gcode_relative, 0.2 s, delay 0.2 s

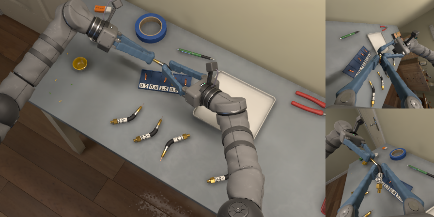R 725 98 136, 23 93 -27, 92 -30 -24, 12. L 715 165 158, 21 -87 -45, -60 -48 64, 4. Camera 233 -225 1177, 32 24 -92, 53 -85 -3

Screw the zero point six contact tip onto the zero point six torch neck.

T1 G91 G1 X0.0 Y0.0 Z0.0 A0.0 B0.0 C0.0 S6.1
T2 G91 G1 X0.0 Y0.0 Z-0.1 A6.9 B-20.2 C-12.4 S0.0
